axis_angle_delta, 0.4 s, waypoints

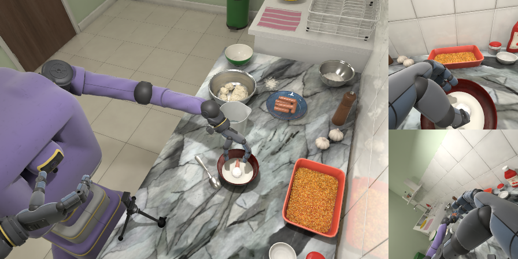R 451 -87 468, -29 95 -7, 95 28 -13, 83, tips 17 -11 104, 26 92 107, 7 92 107. L 721 324 114, 17 -52 -84, -95 -31 0, 50, tips 17 -7 106, 26 -73 107, 7 -73 107. Camera 882 -226 1004, -32 54 -78, 91 41 -8

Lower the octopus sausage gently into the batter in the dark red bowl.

right position: 0.0 0.0 0.0
left position: -3.0 2.7 5.1; rotation: -0.97 -0.25 0.07 6.6; gripper: 5.0; thumb: 0.0 0.0 0.0; index: 0.0 0.0 0.0; middle: 0.0 0.0 0.0
